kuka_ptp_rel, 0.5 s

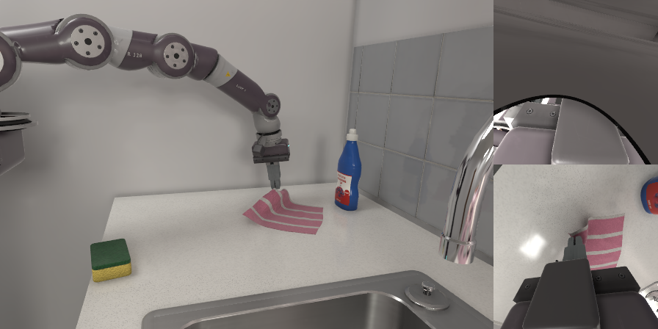R joints 74 77 6 37 1 48 -47, 235 -781 69, 7 -20 -98, -46 -88 15, 2. L joints -36 17 2 112 0 49 36, 349 -25 289, 0 0 -100, 0 -100 0, 94. Torso joints 849. Camera -615 -454 347, 93 -27 -24, -27 -96 2

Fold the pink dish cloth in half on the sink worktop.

R: PTP_REL {A1 0.94, A2 0.79, A3 -1.10, A4 -1.57, A5 0.02, A6 0.29, A7 -1.01}
R: GRIP(2.9)
L: PTP_REL {A1 0.06, A2 -0.08, A3 0.02, A4 0.10, A5 0.02, A6 -0.06, A7 -0.08}
